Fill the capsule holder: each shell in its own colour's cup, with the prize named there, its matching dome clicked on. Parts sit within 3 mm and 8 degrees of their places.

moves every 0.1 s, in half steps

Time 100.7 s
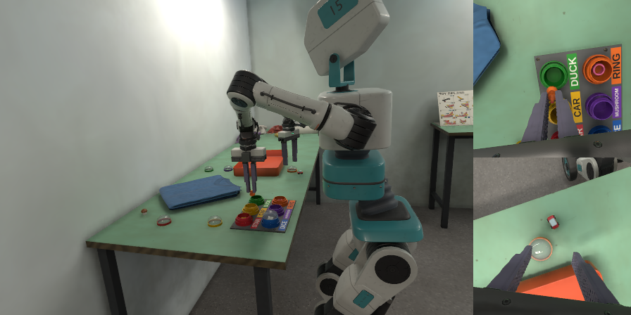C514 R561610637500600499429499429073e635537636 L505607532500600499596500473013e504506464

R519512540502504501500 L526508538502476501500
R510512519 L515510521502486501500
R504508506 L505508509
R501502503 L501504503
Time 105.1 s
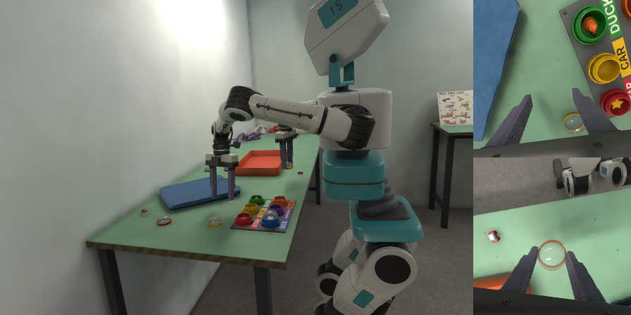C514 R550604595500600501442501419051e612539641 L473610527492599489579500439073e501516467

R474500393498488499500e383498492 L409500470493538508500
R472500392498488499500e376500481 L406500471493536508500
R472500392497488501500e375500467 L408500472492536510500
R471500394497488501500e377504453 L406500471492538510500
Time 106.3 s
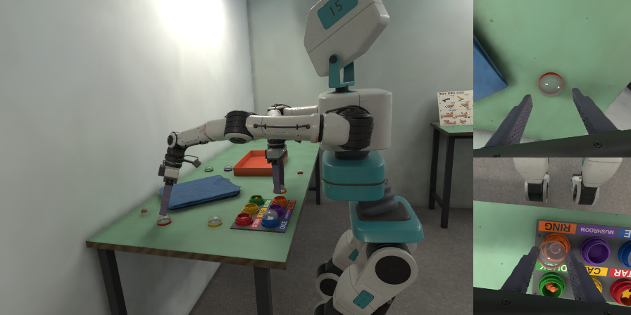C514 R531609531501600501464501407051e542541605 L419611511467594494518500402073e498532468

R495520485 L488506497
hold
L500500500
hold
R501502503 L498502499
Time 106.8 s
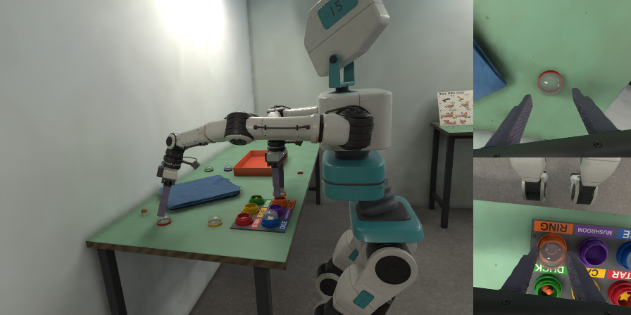C514 R531610530500600500464500407051e542543604 L418611511466594495517500401073e498533468

R500508500 L499516502
R500514500 L501532503
R500514500 L499540502
R500512500 L500540500
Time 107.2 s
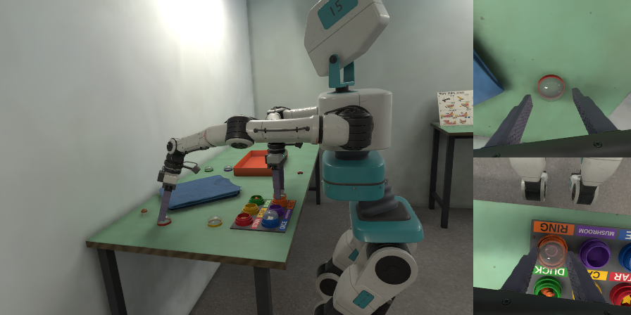C514 R531613530500600500464500407051e542544604 L418617511467594494517500401073e498537469

R500510500 L502528501
R500508500 L500514500
L500504500
hold
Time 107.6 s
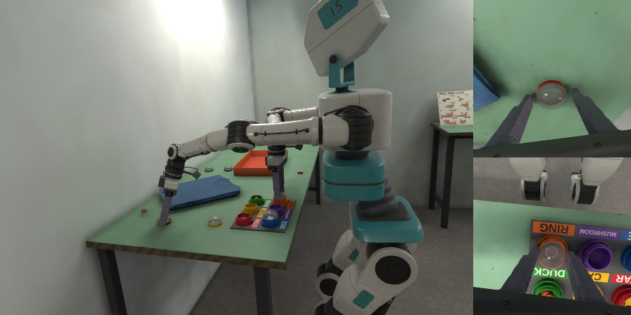C514 R531614530500600500464500407051e542545604 L418621511466594494517500401073e499540470

hold
L498500499500500500471
hold
hold
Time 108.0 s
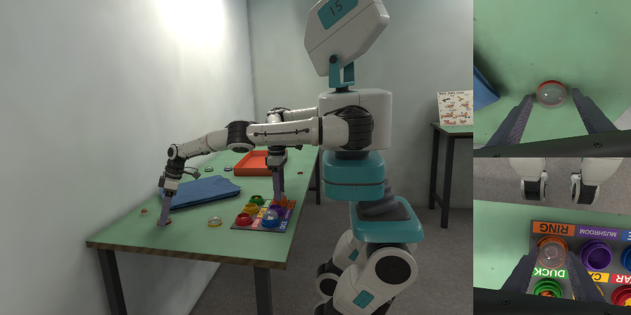C514 R531614530500600500464500407051e542545604 L418621511466594495517500401073e499540470

hold
hold
hold
L500498500
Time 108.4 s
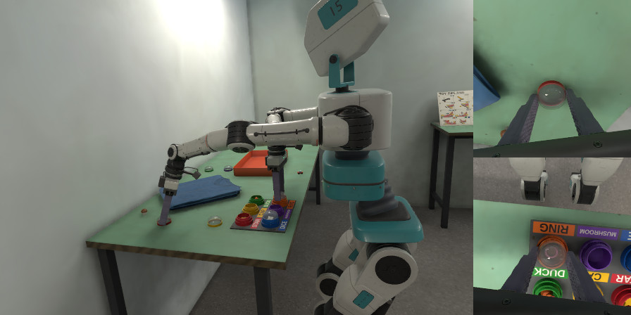C514 R531614530500600500464500407051e542545604 L418621511466594495517500401052e499540470

L500484500
L500466500
L500440500500500500490
L500422500
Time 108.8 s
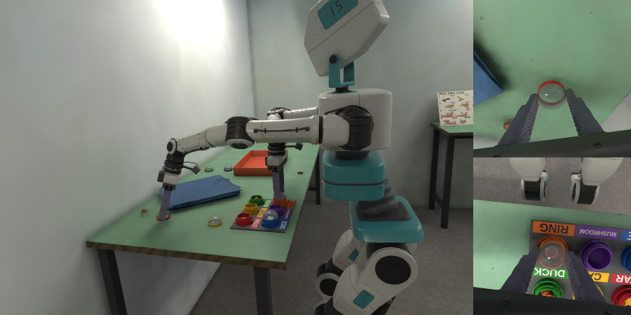C514 R531614530500600500464500407051e542545604 L418614511466594495516500401051e498535469

L501430498e501452496
L501456498e503468499
L500480500e502486501
hold
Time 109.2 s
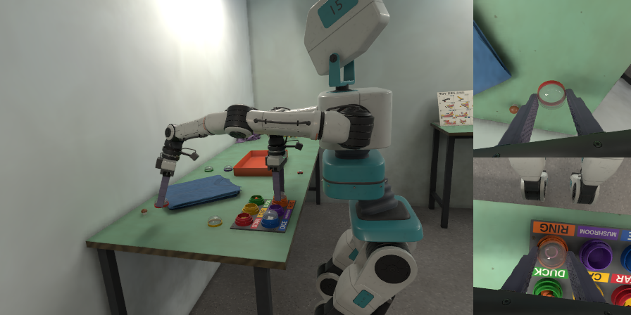C514 R531614530500600500464500407051e542545604 L418603511466594495516500401051e498528468

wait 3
L500500500
hold
hold
R500500500500500500510
R500500500500500500509
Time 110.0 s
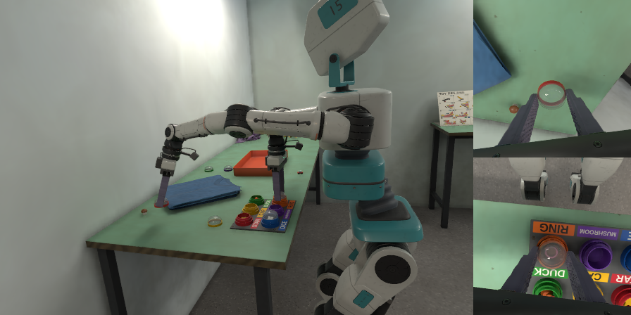C514 R531614530500600500464500407051e542545604 L418603511466594495516500401051e499528468

hold
hold
R500498500
R500482500
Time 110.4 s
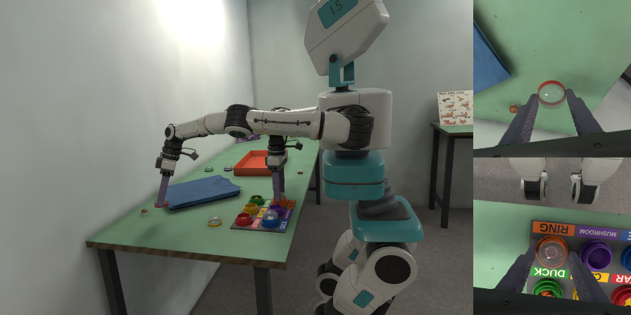C514 R531614530500600500464500407060e542545604 L418603511466594495516500401051e499528468

R500464500
R500464500
R500472500500500500460
R500486500500500500460
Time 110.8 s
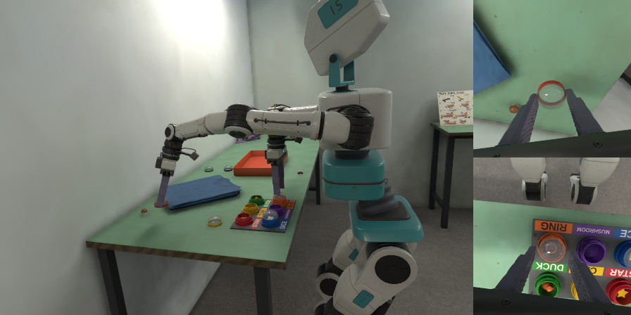C514 R531607530500600500464500407060e542541604 L418603511466594495516500401051e498528468

R500498500500500500460
R500506500
R500508500500500500479
R500510500
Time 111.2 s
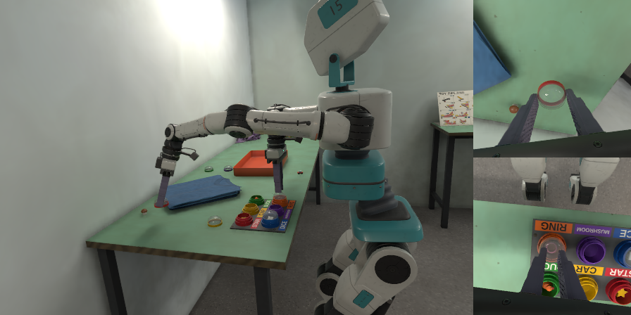C514 R531608530500600500464500407020e542541604 L418603511466594495516500401051e498528468

R500512500
hold
R500504500
hold
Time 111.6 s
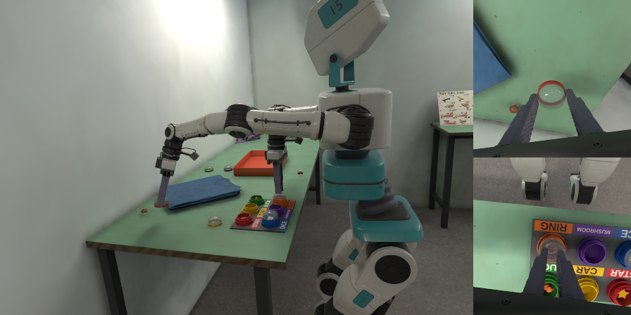C514 R531609530500600500464500407016e542542604 L418603511466594495516500401051e499528468

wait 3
R500514500
R500522500
R502530501
R502536501
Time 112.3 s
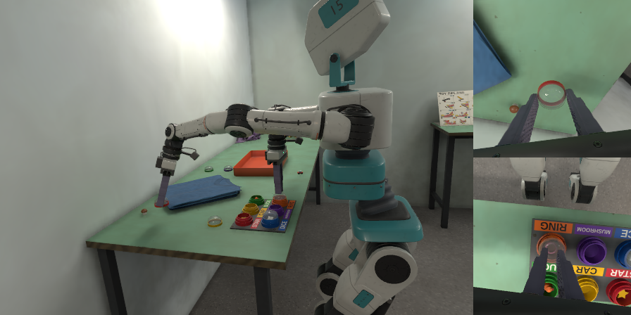C514 R531609530499600500464500407016e542542604 L418603511466594495516500401051e498528468

R502536501
R500538500 L497502501
hold
hold
R502516501 L504502500
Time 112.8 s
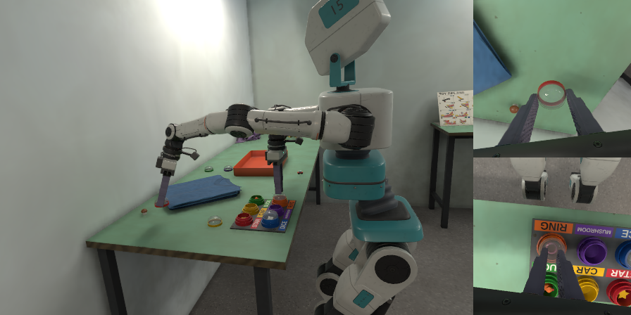C514 R531609530499600500464500407016e542542604 L419603511466594495516500401051e499528468

R502496501 L514502497500502500500
R500480500 L533500494500504500500
R500470500500500500520 L553496491500506500500
R502478505500504500500 L572498486500510500500
